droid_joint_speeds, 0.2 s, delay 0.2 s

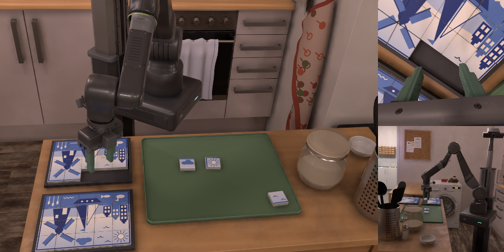R joints 73 40 88 -6 51 -52, 131 -505 52, -7 -4 -100, 29 96 -6, 54. Torso joints 490. Base. Camera 659 -1194 825, -30 74 -60, 91 41 6

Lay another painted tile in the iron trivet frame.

[-0.36, -0.11, 0.17, 0.08, -0.03, -1.53, 0.51, 0.000, 0.000, 0.000, 0.00]
